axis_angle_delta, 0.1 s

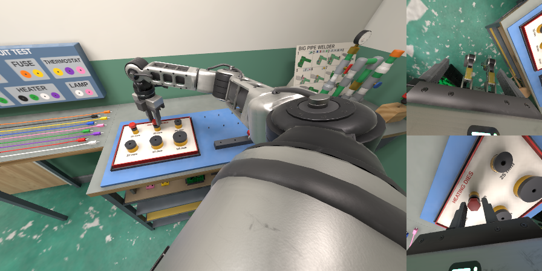R 525 -304 841, 0 0 -100, -99 -11 0, 35. L 360 136 1057, 0 0 -100, 0 -100 0, 110. Base. Head -53 46. Camera 88 -65 1215, 42 -56 -72, -80 -60 0

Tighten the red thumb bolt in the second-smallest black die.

right position: 0.0 0.0 0.0; rotation: -0.01 0.01 1.00 27.0
left position: 0.0 0.0 0.0
base: 0.0 0.0 0.0
head: 0.1 0.0
